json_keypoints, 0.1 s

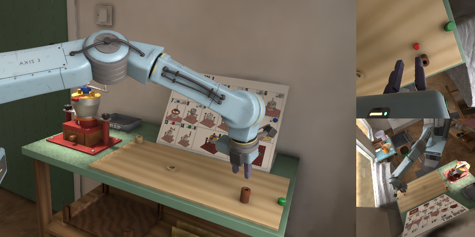R 795 -33 79, 29 16 -94, 49 -87 0, 26. Base. Camera 410 -625 429, 29 91 -30, 96 -28 7
{"arm": {"points": [760.7, -53.1, 192.7, 784.0, -13.6, 79.5, 806.4, -53.3, 79.4]}, "base": [0.0, 0.0, 0.000]}

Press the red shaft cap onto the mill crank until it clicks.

{"arm": {"points": [771.6, -60.0, 186.2, 796.9, -20.6, 73.3, 818.2, -61.0, 73.2]}, "base": [-0.1, -0.1, 0.000]}
